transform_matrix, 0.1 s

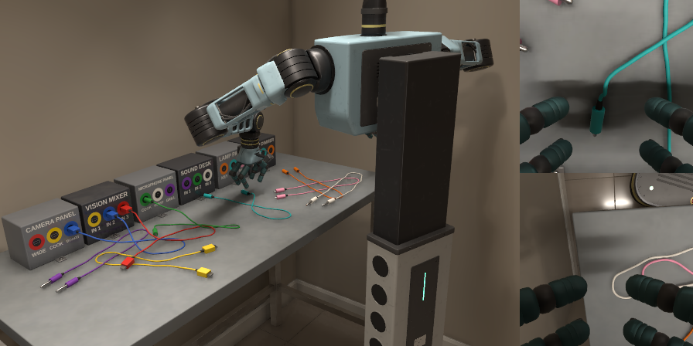R 333 -313 140, 0 0 -100, -26 97 0, 24, tips 19 -20 109, 19 20 109, -19 20 109, -19 -20 109. L 451 156 49, 8 3 -100, -31 95 0, 51, tips 19 34 117, 19 -33 117, -19 -34 117, -19 33 117. Base. Camera -919 946 641, 81 -49 -33, -53 -85 -4
right matrix: -0.966 -0.257 -0.002 0.333 -0.257 0.966 0.002 -0.313 0.001 0.002 -1.000 0.140; gripper: 0.024; thumb: 0.019 -0.020 0.109; index: 0.019 0.020 0.109; middle: -0.019 0.020 0.109; ring: -0.019 -0.020 0.109
left matrix: -0.948 -0.306 0.081 0.451 -0.305 0.952 0.028 0.156 -0.085 0.002 -0.996 0.049; gripper: 0.051; thumb: 0.019 0.034 0.117; index: 0.019 -0.033 0.117; middle: -0.019 -0.034 0.117; ring: -0.019 0.033 0.117
base: 0.000 0.000 0.000

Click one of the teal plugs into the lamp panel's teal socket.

right matrix: -0.966 -0.257 -0.001 0.332 -0.257 0.966 0.001 -0.313 0.001 0.001 -1.000 0.140
left matrix: -0.949 -0.307 0.079 0.452 -0.305 0.952 0.029 0.156 -0.084 0.003 -0.996 0.073; gripper: 0.035; thumb: 0.019 0.023 0.109; index: 0.019 -0.023 0.109; middle: -0.019 -0.023 0.109; ring: -0.019 0.023 0.109
